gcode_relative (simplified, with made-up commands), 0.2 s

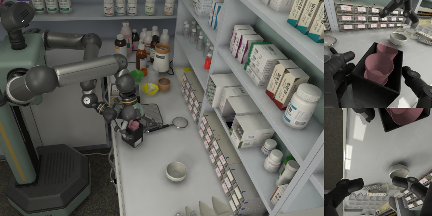R 553 -484 153, 18 -37 -91, 92 40 2, 46, tips 0 -33 129, 23 102 130, 0 31 131, -23 101 130. L 538 -361 87, 77 -55 -33, -55 -83 10, 84, tips 0 52 145, 23 -49 146, 0 -50 147, -23 -50 147. Camera 434 -1273 992, 20 74 -65, 98 -20 7

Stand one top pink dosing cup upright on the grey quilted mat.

T1 G91 G1 X-5.2 Y25.4 Z1.2 A2.2 B0.5 C-3.7 S46.7
T2 G91 G1 X-3.0 Y2.9 Z-8.9 A0.5 B-2.8 C-2.7 S84.6
